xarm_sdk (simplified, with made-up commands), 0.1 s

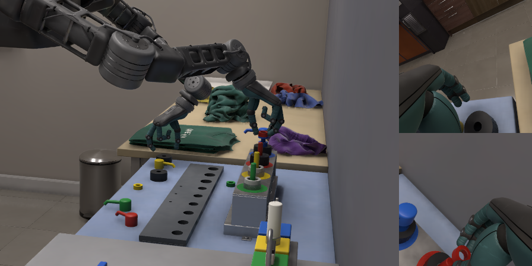R 603 70 200, 0 0 -100, 97 25 0, 20, tips 15 28 124, 24 62 125, 6 63 125, -10 43 56. L 266 346 59, 1 0 -100, 87 50 1, 64, tips 15 -7 124, 24 -86 125, 7 -86 125, -10 -40 66. Base. Camera 712 -1510 559, -17 96 -23, 98 19 4
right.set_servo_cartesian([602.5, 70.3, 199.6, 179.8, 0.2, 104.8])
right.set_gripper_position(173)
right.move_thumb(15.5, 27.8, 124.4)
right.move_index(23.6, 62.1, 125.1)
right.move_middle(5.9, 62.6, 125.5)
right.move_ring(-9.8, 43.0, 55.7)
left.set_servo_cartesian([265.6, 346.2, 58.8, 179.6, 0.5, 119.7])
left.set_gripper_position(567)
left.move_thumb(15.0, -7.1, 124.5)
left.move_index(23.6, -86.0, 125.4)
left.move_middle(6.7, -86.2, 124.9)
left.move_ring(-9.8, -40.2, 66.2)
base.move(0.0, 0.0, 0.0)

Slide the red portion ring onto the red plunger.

right.set_servo_cartesian([599.9, 72.6, 186.6, 179.8, 0.7, 104.8])
right.set_gripper_position(42)
right.move_thumb(16.2, 38.0, 122.2)
right.move_index(22.8, 57.3, 123.7)
right.move_middle(5.6, 57.1, 123.4)
right.move_ring(-9.8, 43.0, 55.8)
left.set_servo_cartesian([265.7, 346.2, 58.9, 179.6, 0.5, 119.7])
left.set_gripper_position(570)
left.move_thumb(15.3, -6.6, 124.7)
left.move_index(23.6, -85.8, 125.4)
left.move_middle(6.9, -86.1, 125.1)
left.move_ring(-9.8, -40.3, 66.2)
base.move(0.0, -0.1, 0.0)
